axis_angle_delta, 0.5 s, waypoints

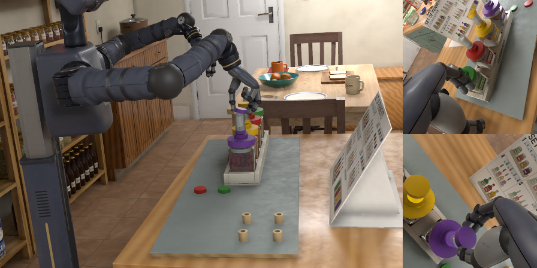R 556 -137 246, -25 -4 -97, 97 8 -25, 29, tips 15 24 124, 24 69 125, 5 68 125, -10 43 56, -22 42 51. L 467 333 284, 7 0 -100, -53 85 -3, 50, tips 15 -14 124, 23 -79 126, 7 -79 125, -10 -41 66, -21 -40 59. Base. Camera 399 -1856 669, 2 96 -28, 100 -4 -8

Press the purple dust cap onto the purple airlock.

right position: -0.6 -0.1 -0.5; rotation: 0.06 -1.00 0.00 12.7; gripper: 1.4; thumb: 0.4 3.3 -1.2; index: -0.3 -1.7 -0.5; middle: 0.0 -1.6 -0.6; ring: 0.0 0.0 0.0; little: 0.1 0.0 0.0
left position: 0.0 0.0 0.0; gripper: 5.0; thumb: 0.0 0.1 0.0; index: 0.0 0.0 0.0; middle: 0.0 0.0 0.0; ring: 0.0 0.0 0.0; little: 0.0 0.0 0.0
